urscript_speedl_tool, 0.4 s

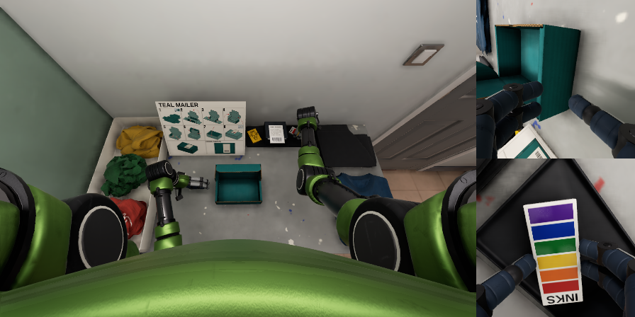R 351 865 566, 2 100 -1, -58 0 -82, 40, tips 0 -27 145, 12 29 146, -12 31 146. L -161 820 240, 78 62 1, -62 78 0, 26, tips 0 22 146, 12 -21 147, -12 -21 146. Base. Head 0 65. Camera 903, 0 91 42, 100 0 0

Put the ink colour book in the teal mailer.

speedl(in_tool([0.004, 0.003, -0.123, 0.00, 0.00, 0.00]), a=5) # right
rq_move(204) # right
set_thumb([0.000, 0.000, 0.000]) # right
set_index([0.000, 0.000, 0.000]) # right
set_middle([0.000, 0.000, 0.000]) # right
speedl(in_tool([0.001, 0.000, 0.000, 0.00, 0.00, 0.00]), a=5) # left
rq_move(202) # left
set_thumb([0.000, 0.000, 0.000]) # left
set_index([0.000, 0.000, 0.000]) # left
set_middle([0.000, 0.000, 0.000]) # left
set_base([0.000, 0.000, 0.000])
set_head([0.00, 0.00])
